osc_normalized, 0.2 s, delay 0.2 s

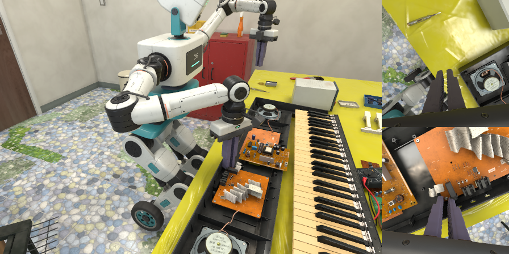R 404 -377 36, 0 0 -100, -59 -80 0, 10. L 400 270 207, 0 0 -100, 91 -42 0, 8. Base. Camera 506 -974 516, -32 81 -50, 93 36 0

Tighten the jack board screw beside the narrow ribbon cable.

[0.000, 0.000, 0.000, 0.000, -0.001, 0.005, 0.90, 0.000, 0.000, 0.000, 0.000, 0.000, 0.000, 0.86, 0.000, 0.000, 0.000]
